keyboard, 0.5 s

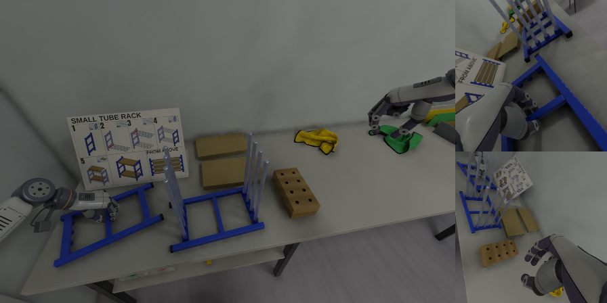R 400 268 385, 0 100 0, -76 0 64, 23, tips 15 28 124, 24 65 125, 6 66 125, -10 40 66, -22 39 59. L -422 608 334, 0 100 0, -87 0 -49, 9, tips 15 -33 125, 25 -57 126, 6 -58 125, -10 -40 62, -21 -39 56. Base. Camera 632, 0 66 75, 100 0 0

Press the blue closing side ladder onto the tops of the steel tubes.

L> r34 x9 ring 0 -1 -3 little 0 -1 -4
